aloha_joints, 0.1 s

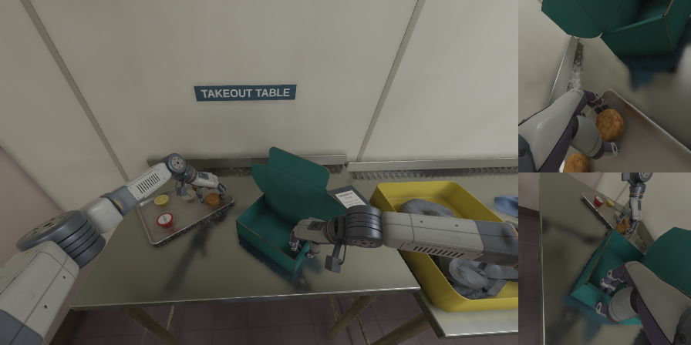R joints 74 62 -98 127 54 -44 28, 431 -145 69, 0 0 -100, 65 76 0, 15, tips 15 32 125, 24 62 125, 6 62 125, -10 40 67, -21 39 59. L joints 66 26 -70 50 98 -58 -63, 695 163 26, 8 2 -100, -32 95 -1, 61, tips 15 -9 125, 24 -85 126, 6 -84 125, -10 -40 66, -21 -39 60. Torso joints 793. Camera 135 -4 615, 77 -3 -64, -4 -100 0
[1.145, 0.457, -1.215, 0.865, 1.711, -1.005, -1.103, 0.63, 0.015, -0.009, 0.125, 0.024, -0.085, 0.126, 0.006, -0.084, 0.125, -0.010, -0.040, 0.066, -0.021, -0.039, 0.060, 1.286, 1.075, -1.703, 2.220, 0.934, -0.761, 0.481, 0.15, 0.015, 0.032, 0.125, 0.024, 0.062, 0.125, 0.006, 0.062, 0.125, -0.010, 0.040, 0.067, -0.021, 0.039, 0.059, 0.793]

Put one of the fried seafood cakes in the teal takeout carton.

[1.144, 0.457, -1.214, 0.864, 1.710, -1.004, -1.103, 0.58, 0.015, -0.012, 0.125, 0.024, -0.084, 0.126, 0.006, -0.082, 0.125, -0.010, -0.041, 0.064, -0.021, -0.039, 0.059, 1.284, 1.076, -1.703, 2.219, 0.932, -0.760, 0.482, 0.15, 0.015, 0.032, 0.125, 0.024, 0.062, 0.125, 0.006, 0.062, 0.125, -0.010, 0.040, 0.067, -0.021, 0.039, 0.060, 0.793]
